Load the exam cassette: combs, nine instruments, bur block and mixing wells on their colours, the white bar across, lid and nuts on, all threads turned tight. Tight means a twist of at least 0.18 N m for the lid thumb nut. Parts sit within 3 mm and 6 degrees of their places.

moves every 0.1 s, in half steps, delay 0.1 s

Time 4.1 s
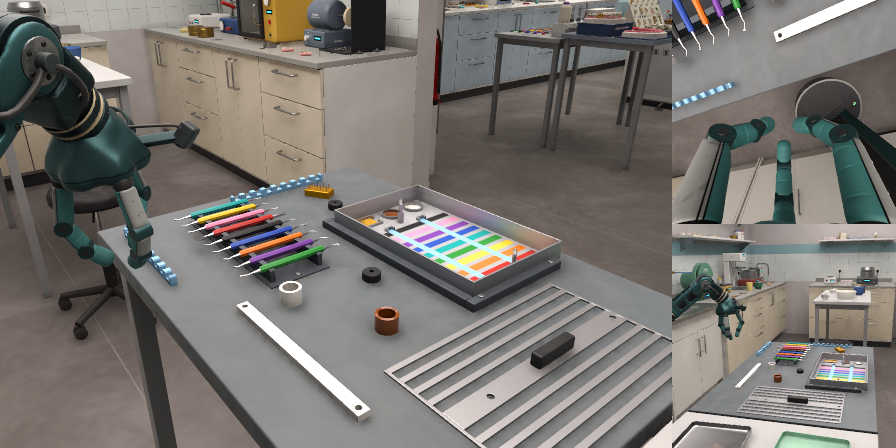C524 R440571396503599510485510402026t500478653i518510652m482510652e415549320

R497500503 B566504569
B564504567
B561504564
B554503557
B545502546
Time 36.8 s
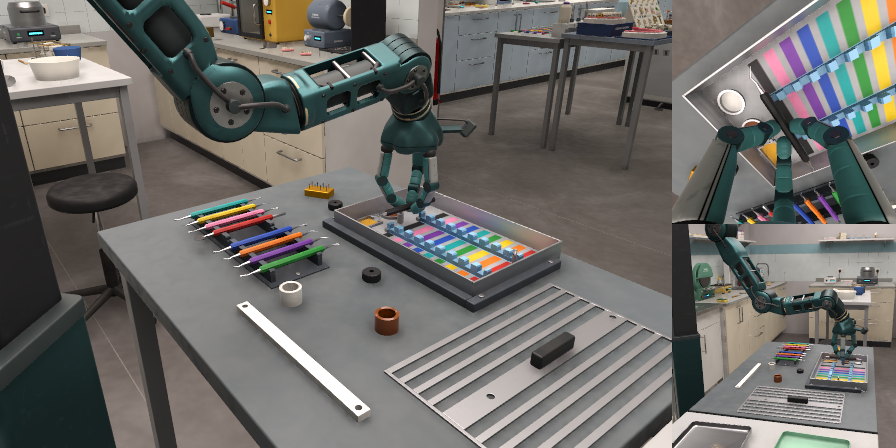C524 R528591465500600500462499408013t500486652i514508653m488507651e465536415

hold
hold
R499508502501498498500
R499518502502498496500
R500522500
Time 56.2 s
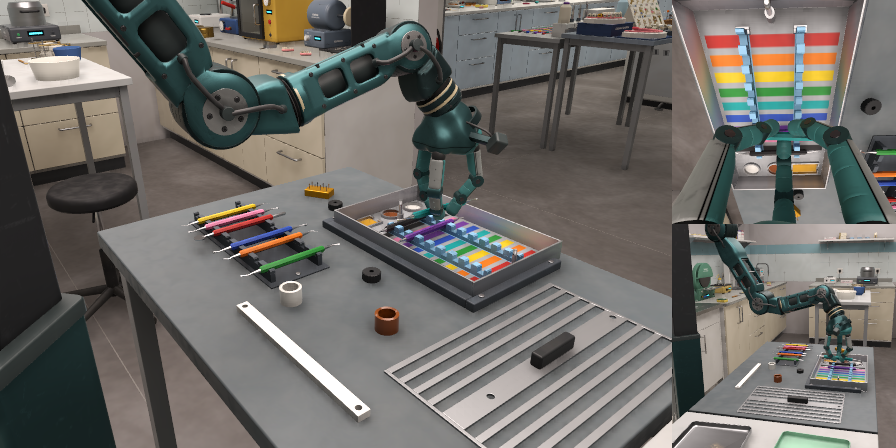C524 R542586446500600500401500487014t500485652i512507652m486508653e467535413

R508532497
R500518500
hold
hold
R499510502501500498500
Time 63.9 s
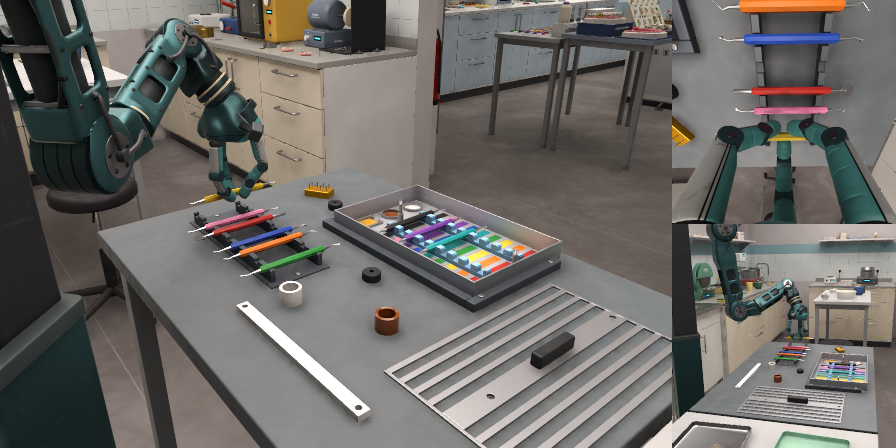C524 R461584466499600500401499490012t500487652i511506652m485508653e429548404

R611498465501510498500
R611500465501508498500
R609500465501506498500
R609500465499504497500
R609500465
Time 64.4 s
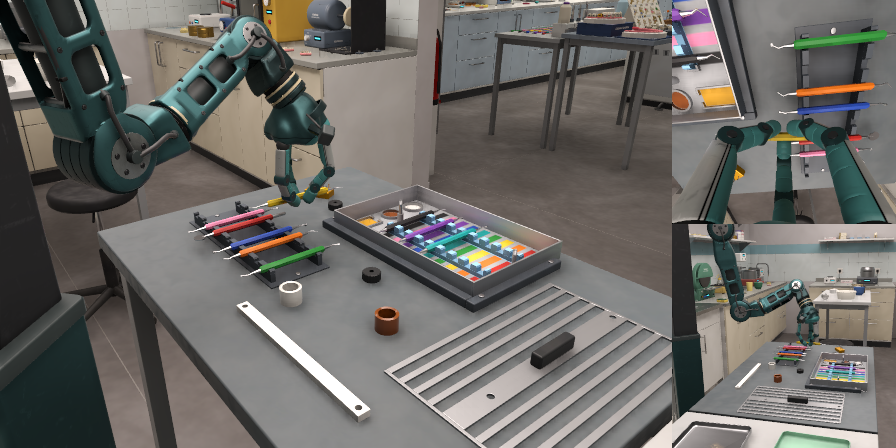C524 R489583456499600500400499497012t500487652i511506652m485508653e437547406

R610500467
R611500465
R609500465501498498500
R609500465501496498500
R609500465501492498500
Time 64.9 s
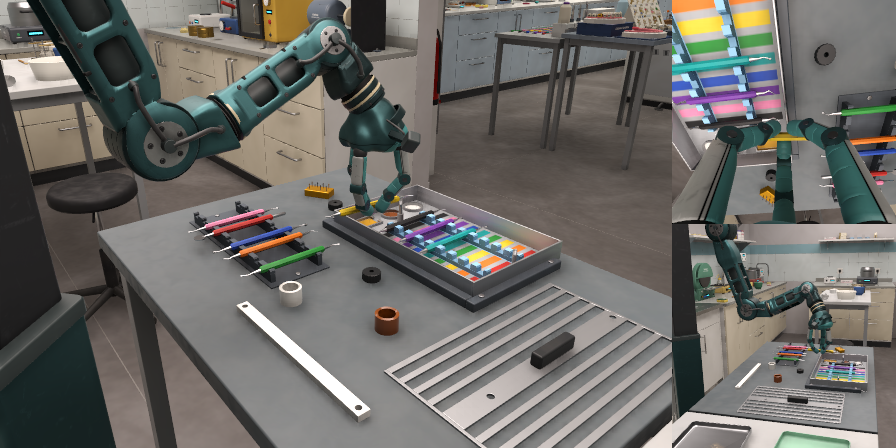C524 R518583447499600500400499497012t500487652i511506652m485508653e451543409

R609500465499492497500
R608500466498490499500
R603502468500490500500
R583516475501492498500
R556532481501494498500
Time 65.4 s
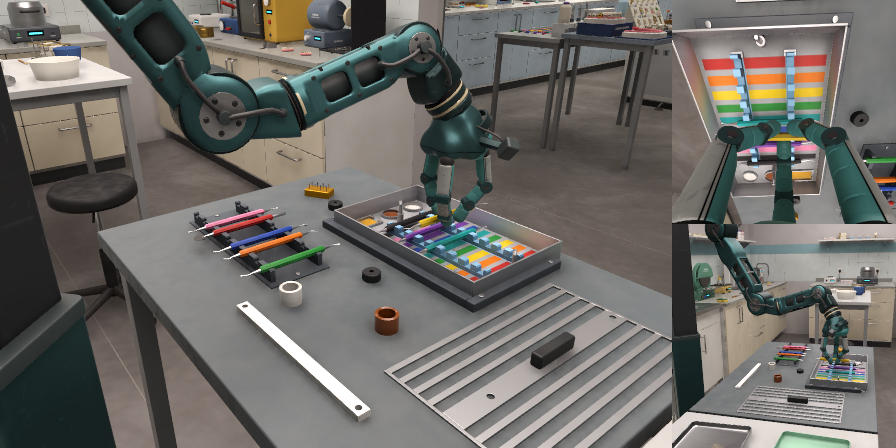C524 R546584438499600500401499489012t500487652i511506652m485508653e470534410

R528538490
R510532498
R499520502
hold
hold
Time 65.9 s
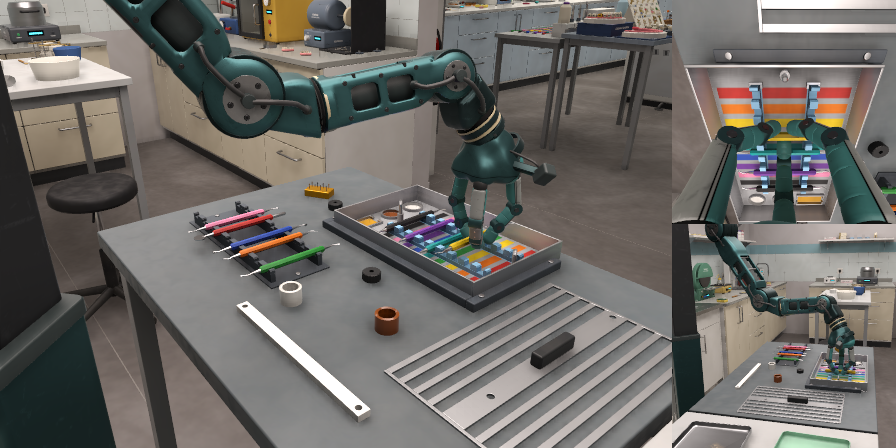C524 R551591436499600500401499487012t500487652i511506652m485508653e472533410

hold
R501506498
R501514498498500499500
R501518498
R500516500
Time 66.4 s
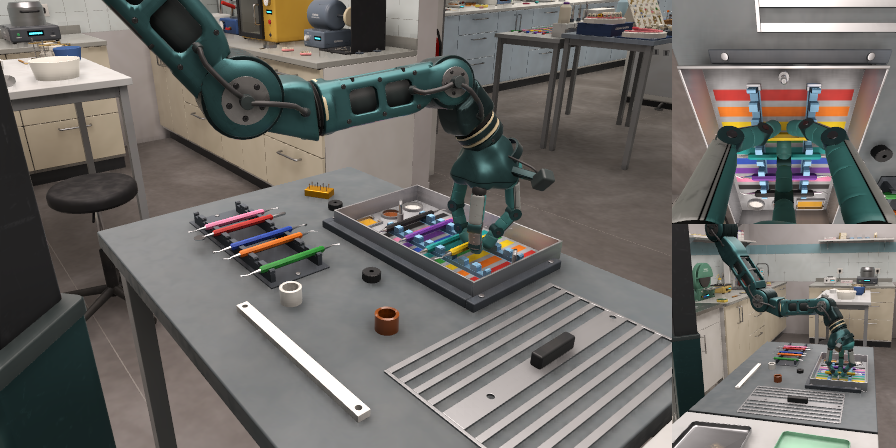C524 R551594436500600499401500487012t500487652i511506652m485508653e472533410

R500512500
R500510500
Rt500499500i500500499m503498498
R500502500t500495500i504502500m499500499
Rt500493500i507504500m497502499
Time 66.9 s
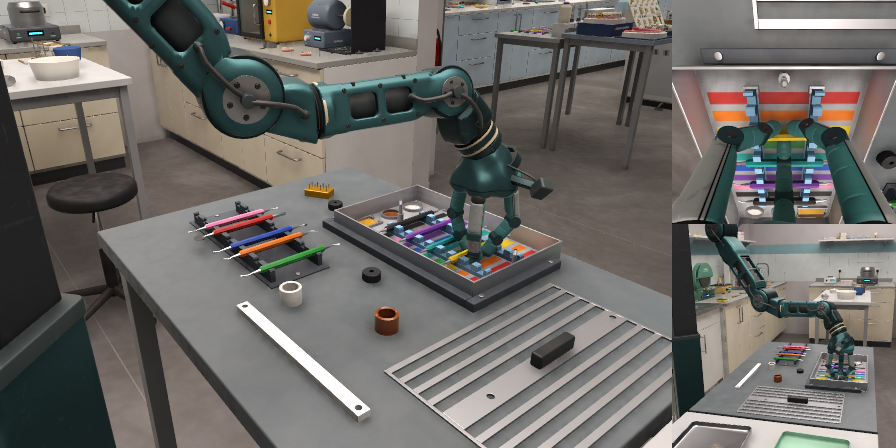C524 R551596436500600499401500487014t500485652i512507652m485509653e473533410

Rt500493501m497502500
hold
Rt500499500
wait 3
R500488500
R497472501
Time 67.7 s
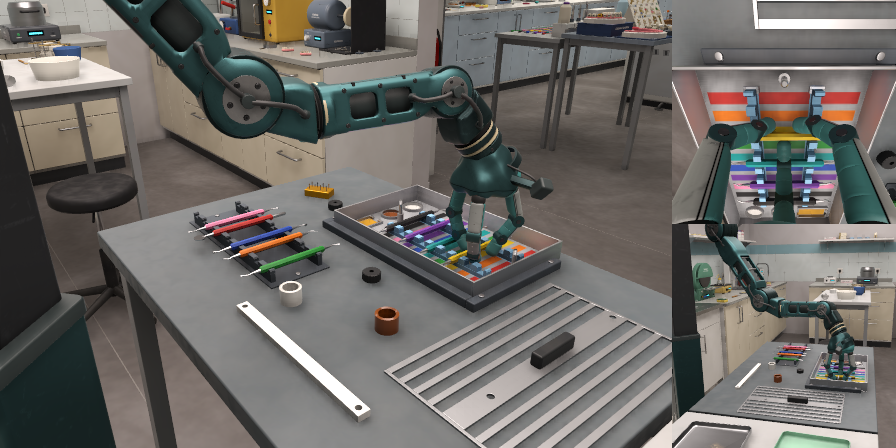C524 R551596436500600499401500487025t500479652i518510652m482510653e472533410

R493452501
R481442505t500501500i499499500m501499500
R452450510499504502500t500502499i497498498m504498498
R421468516499508502500t500501500i499499500m501499500
R402486521500510500500t500502500i497498499m503498499
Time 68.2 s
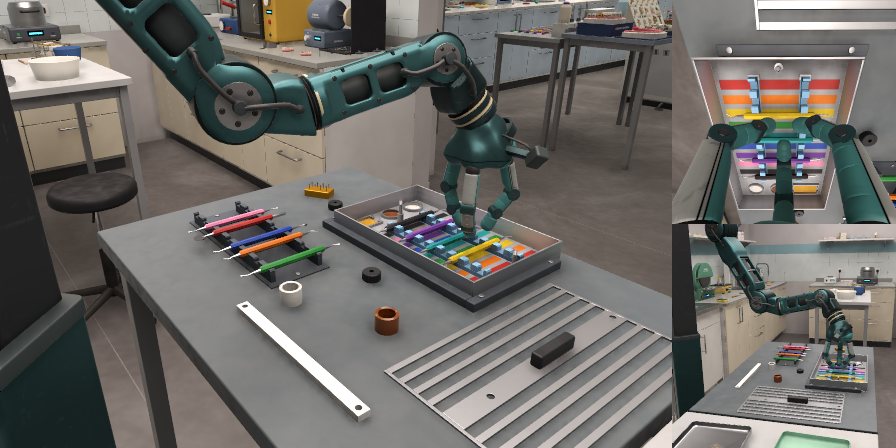C524 R545584437500600499401500488021t500481652i516509651m484509652e465537410

R394496524500510500500t500501500i498499500
R391502525499508502500t500500501i501500501m499501501
R392502523501506503500m498501501
R392502523501506503500
R395502522
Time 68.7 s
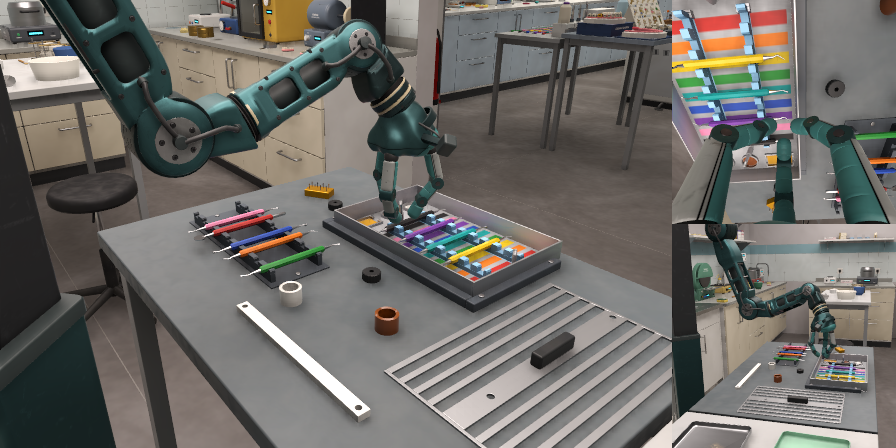C524 R517583443500600500400500496021t500481653i516509652m484509652e446545407

R394500524
R392500523
R392500523500498500500
R392502523500496500500
R394502524499494502500
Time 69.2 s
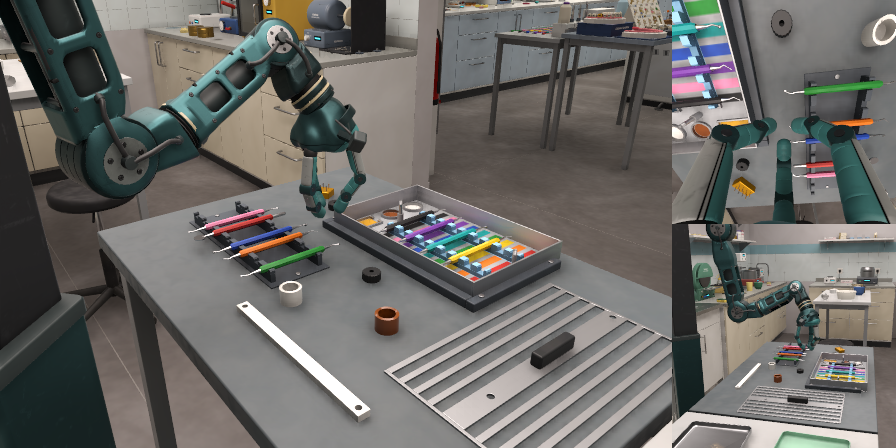C524 R489583450501600500400501496021t500481653i517510652m484509653e432548400

R395502522499492502500
R402502521501490503500
R411502518501488503500
R437504514
R464506508499494502500
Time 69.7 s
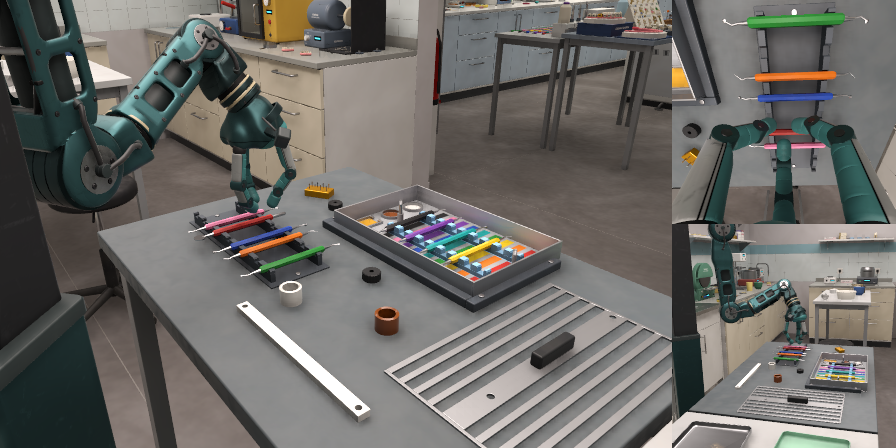C524 R464583455501600500401501488021t500481653i517510652m484510653e426549395

R485506504
hold
hold
hold
R498510504
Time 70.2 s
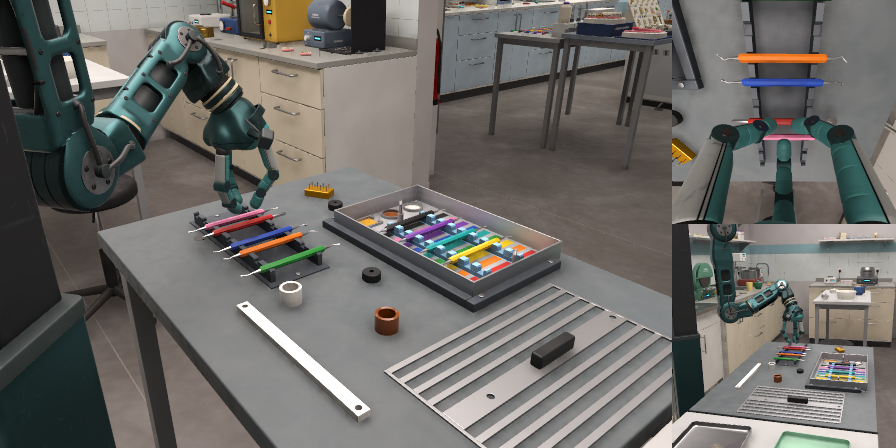C524 R461584456500600500401500486021t500481653i517510652m484509653e426549394

R498524506
R498532506500502500500
R499532502
R500530500
R500526500
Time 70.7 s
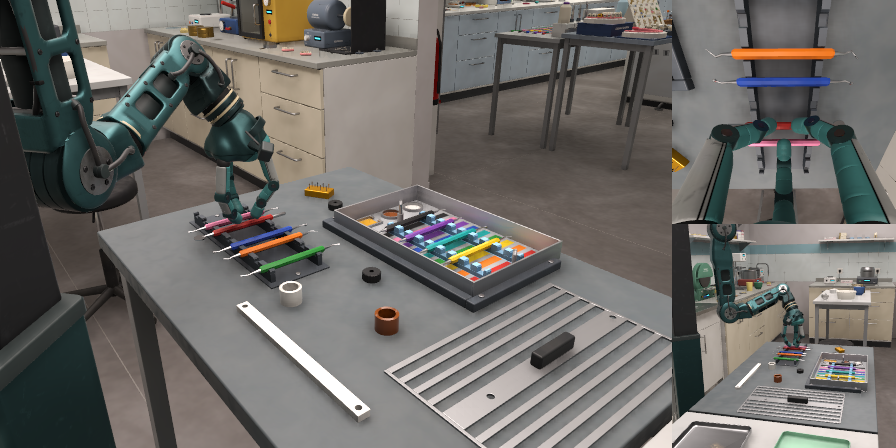C524 R461591457500600499401500487021t500481653i517510652m484509653e426549393

R500520500
R500512500
R500506500
R500504500
Rm498501501
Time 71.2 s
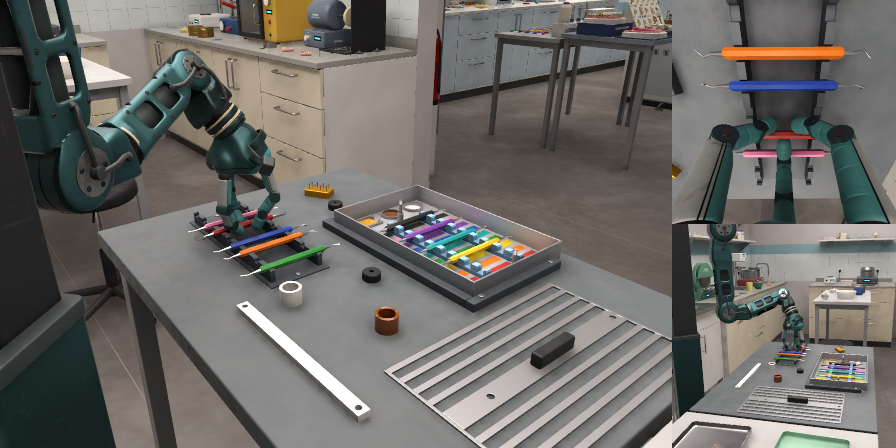C524 R461594457500600500401500487020t500481653i517510652m485509652e426549393

Rt500504500i498499500m501500501
Rt500506500i496497500m503498501
Rt500506500
Rt500501499i495497500m499501500
Rt500504498i497498498m504498498
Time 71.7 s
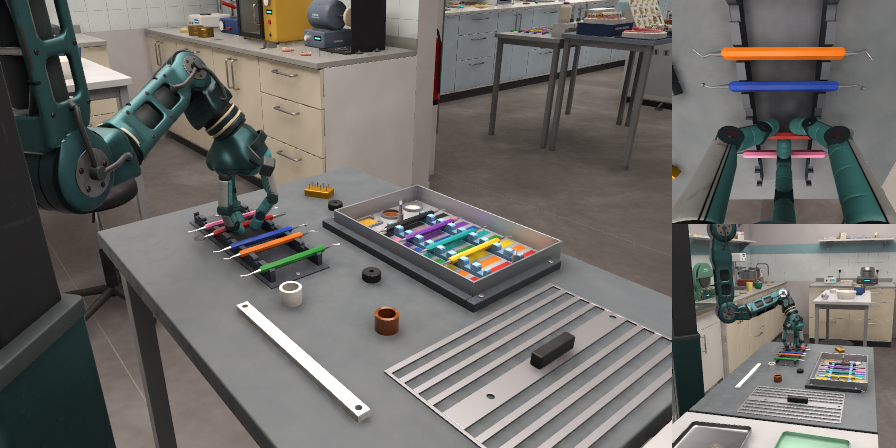C524 R461594457500600500401500487015t500485653i514508653m486508653e426549392

hold
hold
Rt500502499
hold
hold
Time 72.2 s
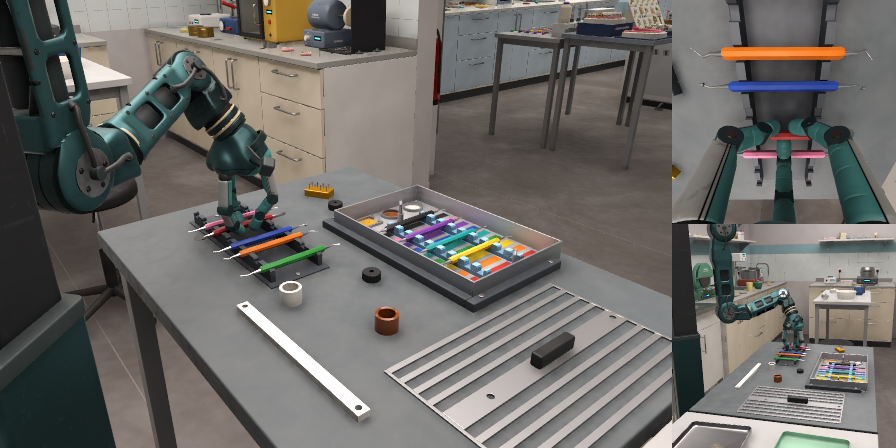C524 R461594457500600500401500487014t500486653i513508652m486508653e426549392

R500488500
R500474500
R504452500
R512436497
R537442490500506500500
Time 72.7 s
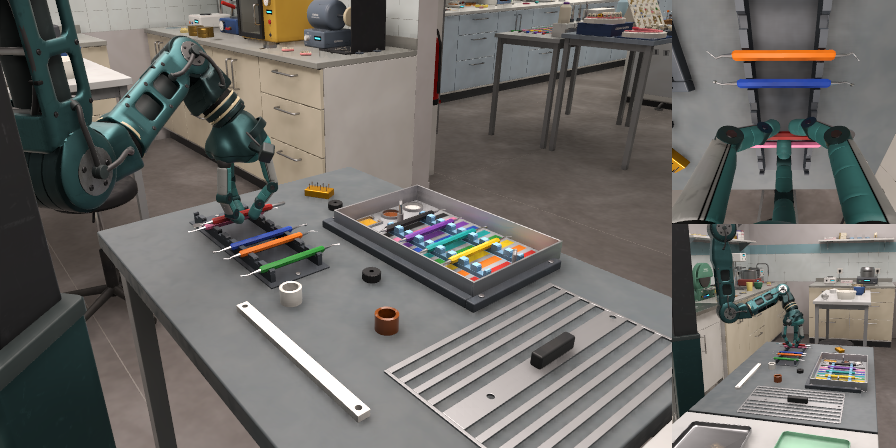C524 R462586457500600500401500487014t500486652i513508652m486508653e426549395

R565460480500510500500i498500499
R590480474500512500500i498500499m504497497
R602492470501510498500i498500499
R608500468500510500500i498500499
R608500468498508499500i498500499
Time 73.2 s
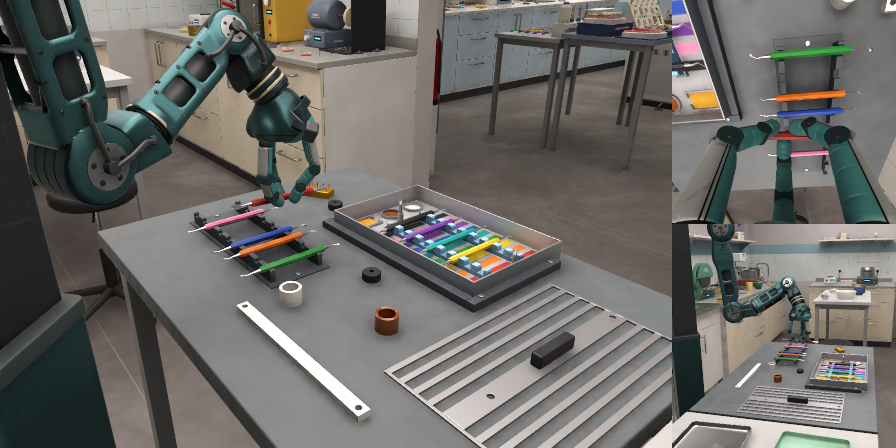C524 R484580450499600501400499496014t500486652i513508652m486508652e431548400

R607500470499506497500i498501499
R607500470i498501499
R606500467i498501500
R606498467i498501500
R608498468501498498500i498501500
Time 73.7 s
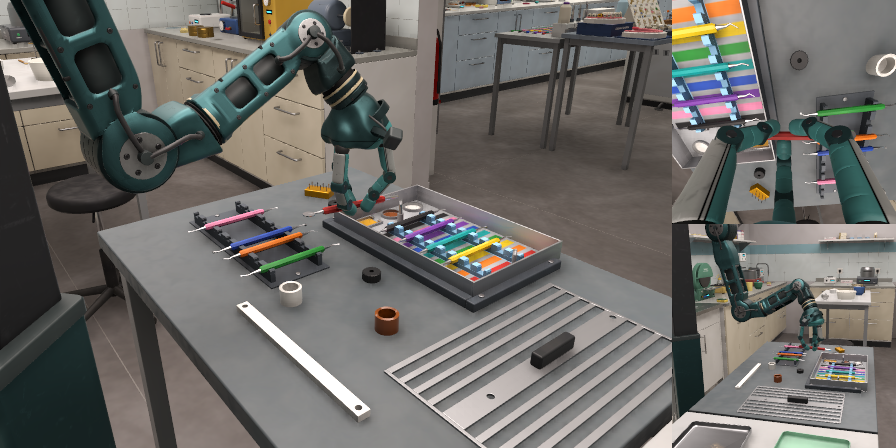C524 R512580441500600500400500499014t500486652i514508652m486508652e444546405

R607500470501496498500i497500499
R607500470500494500500i497500499
R605500469498492499500i497500499
R606498467499492497500i498501499
R603500468501490498500i498501499
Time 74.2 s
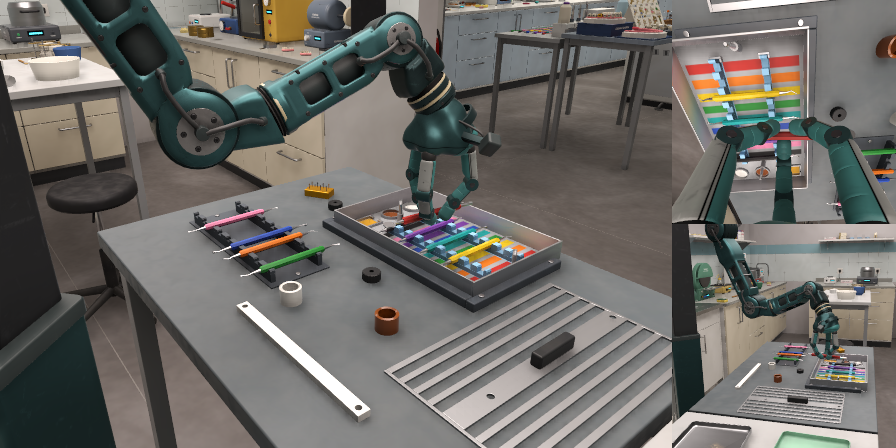C524 R542580432499600500400499493014t500486652i514508652m486508652e463539407

R595506472501490498500i498501499
R583516475501492498500i498501500
R555534483501494498500i498501500
R532544492501496498500i498501500
R509544500i497500499
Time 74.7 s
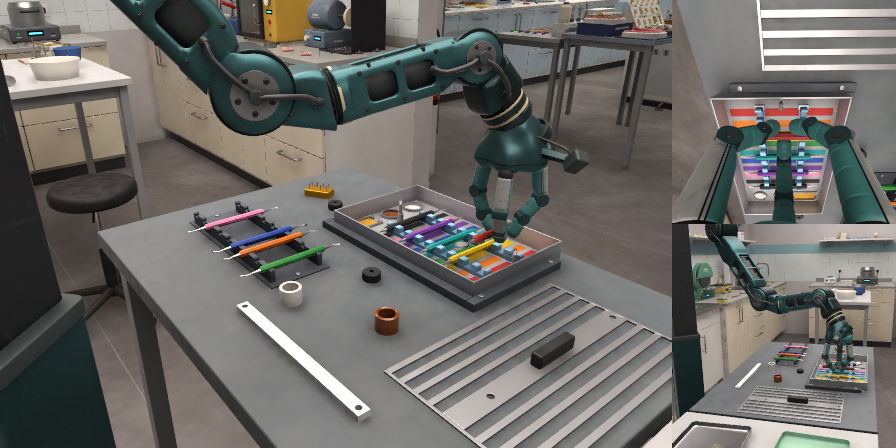C524 R558586427499600500401499487014t500486652i514508652m486508652e477530407

R502534501i497500499
R497520501i497500499
Ri498501499
Ri498501499
Ri498501499
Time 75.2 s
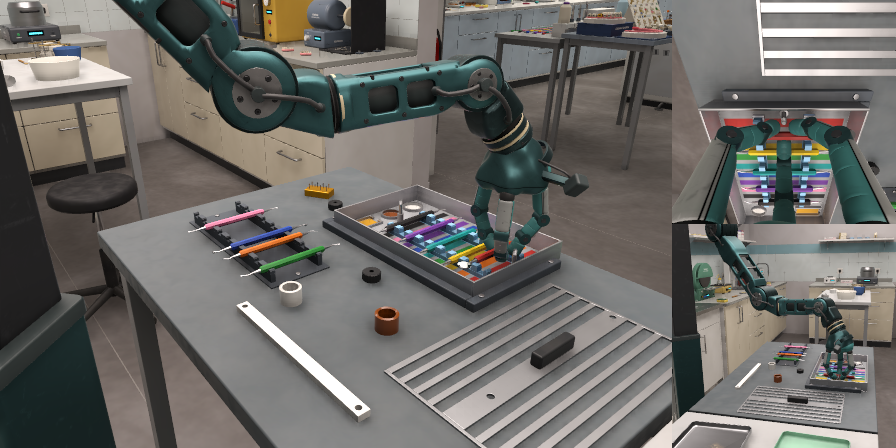C524 R558591427500600500401500487014t500486652i514508652m486508652e477530407

R500502500i498501499
R500508500i498501500
R500514500498500499500i498501500
R500516500i498501500
R500516500i497500499
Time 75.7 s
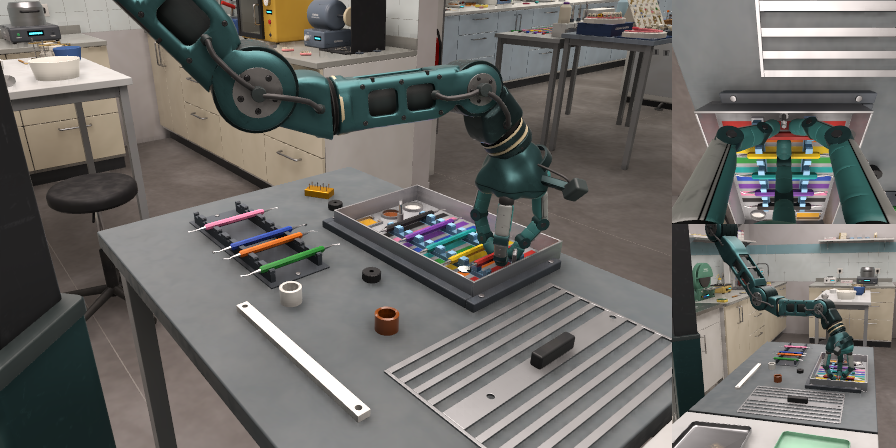C524 R558594427500600499401500487014t500486652i514508652m486508652e477530407

R500514500i497500499
R500510500i498500500m503498499
Rt500501500i499500500m501499500
R500502500t500499500i501501500m499500500
Rt500498500i502501500
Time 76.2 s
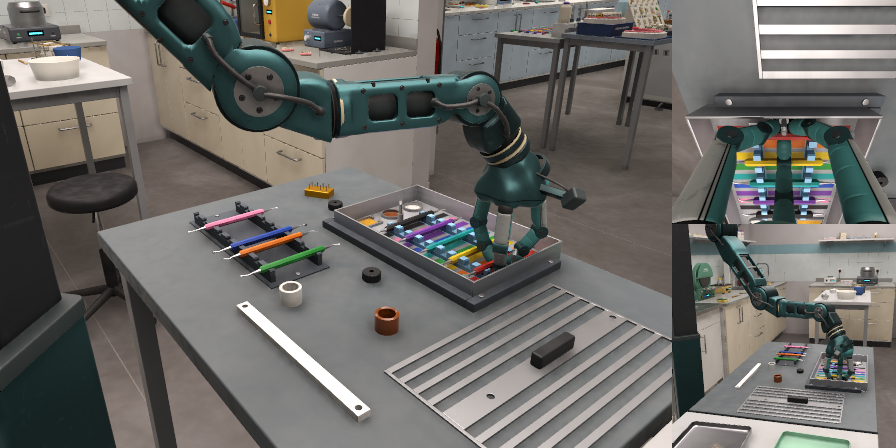C524 R558596427500600499401500487015t500485653i514508652m485508653e478530407

Rt500498500i503501500m499501500
Rt500497500i503502500m498501500
Rt500497500m497502500
Rm498501500
R500500500m500500499
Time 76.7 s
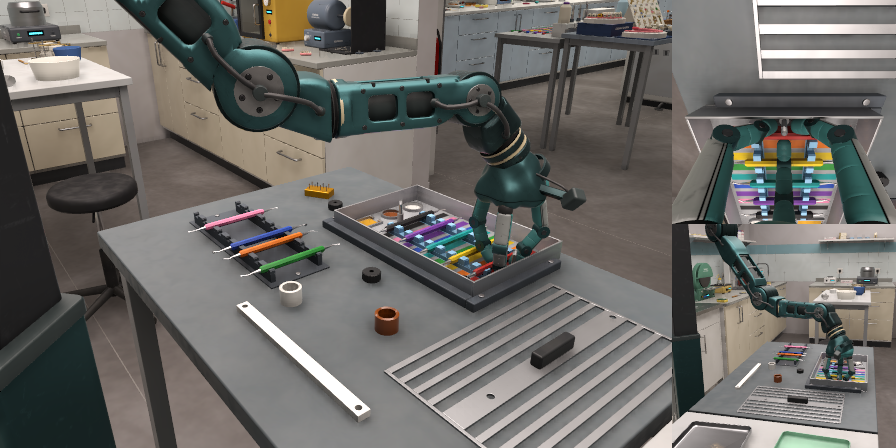C524 R558596427500600499401500487021t500481653i517510652m483510651e478530407

hold
hold
Ri501501500
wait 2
R500486500i502501501
R500472500
R498450499t500499500
R491438500i499499500m500500501
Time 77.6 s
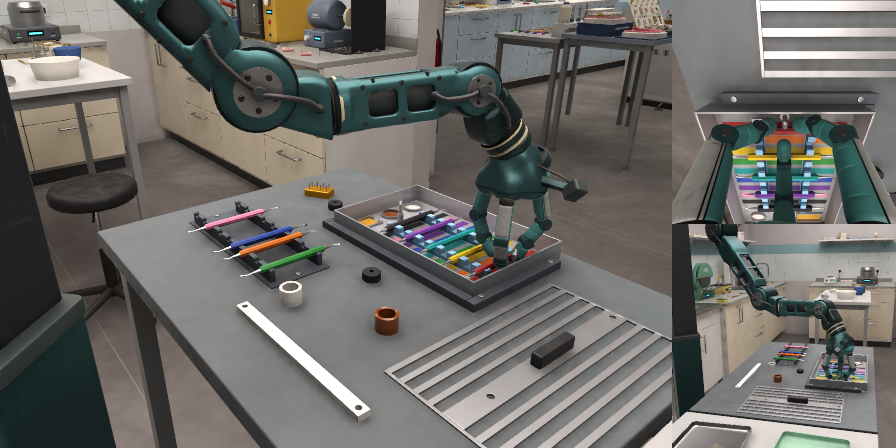C524 R558590427500600499401500487023t500481653i518510652m483510651e477530407

R470438500
R444452499500502500500
R416472498499504502500t500501500
R398490499499504502500
R390500498499504502500
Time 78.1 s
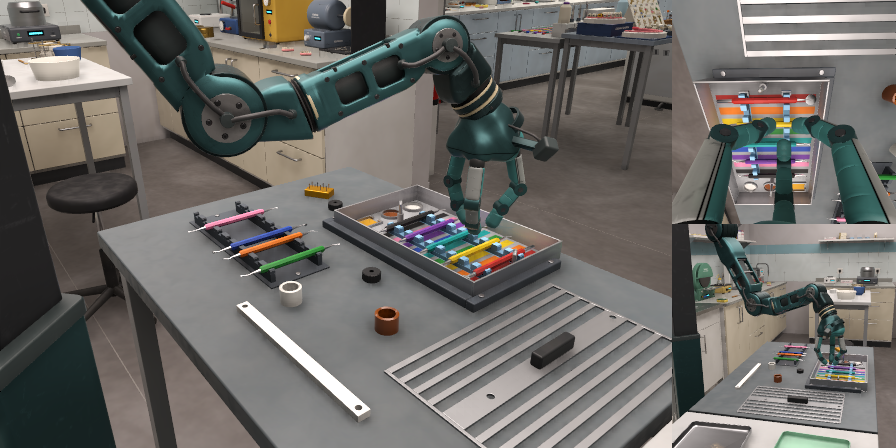C524 R542580427501600500401501489022t500481653i517510652m483510652e464539405

R388502497499504502500
R387502499
R390502498501502503500
R390502498
R390502498
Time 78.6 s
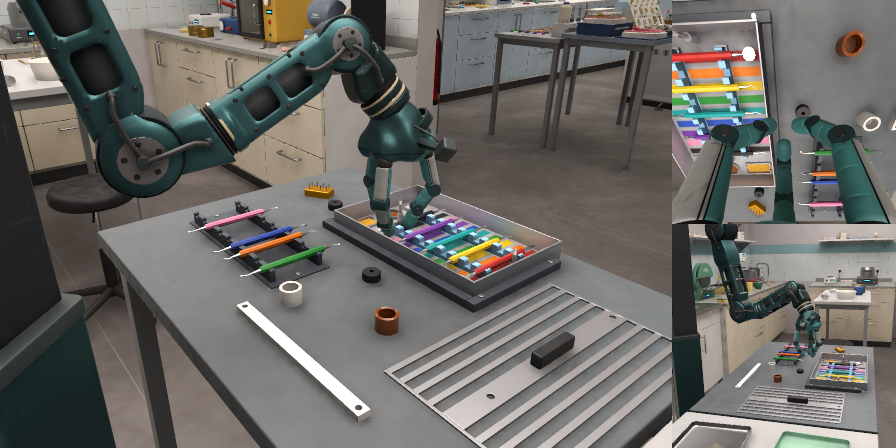C524 R514580427501600500400501491022t500481653i517510652m483510652e441547399

R389502500500498500500
R392502499500496500500
R402506499499494502500
R418512497499494502500
R448518499
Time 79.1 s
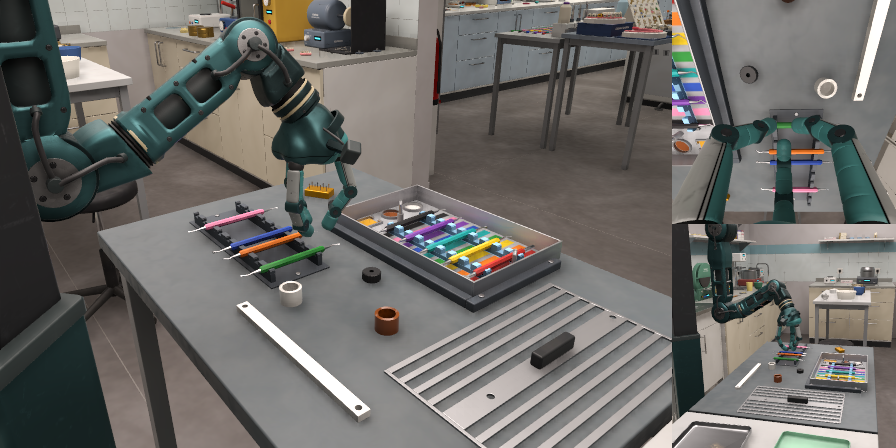C524 R487581427501600500401501487022t500481653i517510652m483510652e421549388

R474522500501498503500
R493516501
hold
hold
hold
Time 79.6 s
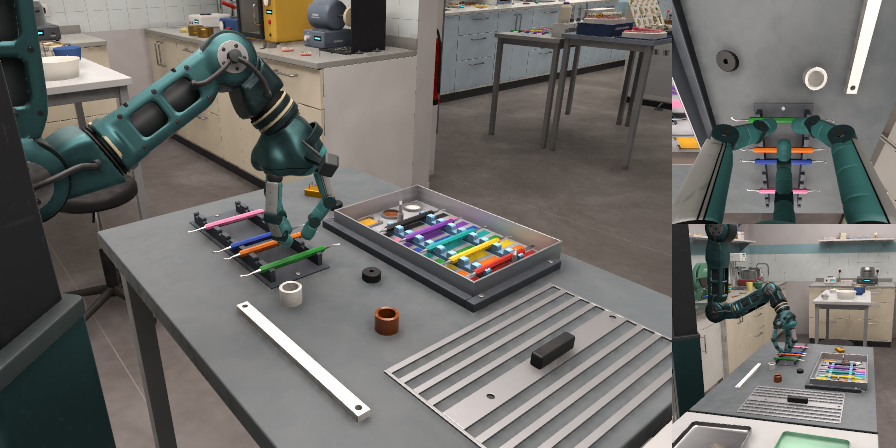C524 R484584427500600500401500487022t500481653i517510652m483510652e418548386

R499512502
R499524502498500499500
R499532502
R502532501
R500530500
